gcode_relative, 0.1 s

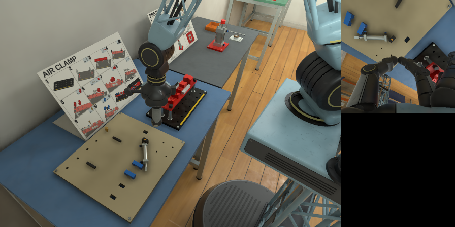R 489 238 967, 1 0 -100, 69 -72 1, 0, tips 0 -13 176, 30 124 157, 0 9 179, -30 124 157. Camera 110 683 1547, 42 -60 -68, -79 -61 5

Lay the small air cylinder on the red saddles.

G91 G1 X-0.4 Y1.0 Z-0.1 A0.0 B0.0 C1.1 S0.0
M100 (thumb) 0.0 -1.4 -0.3
